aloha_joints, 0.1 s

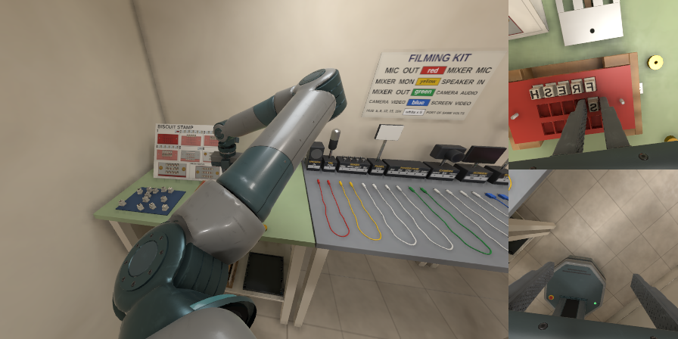R joints 117 29 -91 107 -63 95 -101, 514 -95 257, 0 0 -100, 0 -100 0, 128. L joints 117 13 101 114 72 65 -70, 312 651 74, 0 0 -100, 78 -63 0, 23. Torso joints 618. Base. Head 60 31. Camera 101 79 527, 43 74 -51, 86 -50 0
[2.034, 0.233, 1.768, 1.993, 1.253, 1.127, -1.214, 0.18, 2.050, 0.507, -1.580, 1.866, -1.105, 1.659, -1.762, 1.00, 0.618, 0.000, 0.000, 0.000, 1.045, 0.535]

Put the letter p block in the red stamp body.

[2.053, 0.225, 1.739, 1.991, 1.225, 1.147, -1.206, 0.22, 2.050, 0.507, -1.579, 1.866, -1.105, 1.659, -1.762, 1.00, 0.618, 0.000, 0.000, 0.000, 1.044, 0.535]
